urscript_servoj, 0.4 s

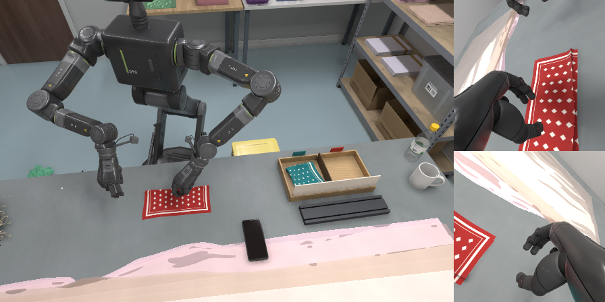R joints 70 18 -83 96 38 -73 62, 498 34 133, 0 0 -100, 95 33 0, 40, tips 15 20 124, 24 74 125, 6 74 125, -10 40 66, -21 39 60. L joints 98 67 -132 113 48 -18 34, 421 261 76, 7 -1 -100, -77 64 -6, 40, tips 15 -19 125, 24 -74 126, 6 -74 125, -10 -40 66, -21 -39 59. Torso joints 309. Base. Camera 997 555 1081, -62 -13 -77, -21 98 1
servoj([1.2275, 0.3146, -1.4558, 1.6800, 0.6556, -1.2698, 1.0842]) # right
rq_move(150) # right
set_thumb([0.015, 0.020, 0.124]) # right
set_index([0.024, 0.074, 0.125]) # right
set_middle([0.006, 0.074, 0.125]) # right
set_ring([-0.010, 0.040, 0.066]) # right
set_little([-0.021, 0.039, 0.060]) # right
servoj([1.7041, 1.1609, -2.3066, 1.9772, 0.8389, -0.3112, 0.5887]) # left
rq_move(148) # left
set_thumb([0.015, -0.019, 0.125]) # left
set_index([0.024, -0.074, 0.126]) # left
set_middle([0.006, -0.074, 0.125]) # left
set_ring([-0.010, -0.040, 0.066]) # left
set_little([-0.021, -0.039, 0.059]) # left
set_torso([0.309])
set_base([0.000, 0.000, 0.0000])

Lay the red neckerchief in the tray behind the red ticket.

servoj([1.2203, 0.3126, -1.4645, 1.6713, 0.6496, -1.2581, 1.0882]) # right
servoj([1.8648, 1.0166, -2.5409, 1.9008, 1.2027, -0.1454, 0.2497]) # left
set_index([0.024, -0.073, 0.126]) # left
set_torso([0.314])
set_base([0.000, 0.000, 0.0002])
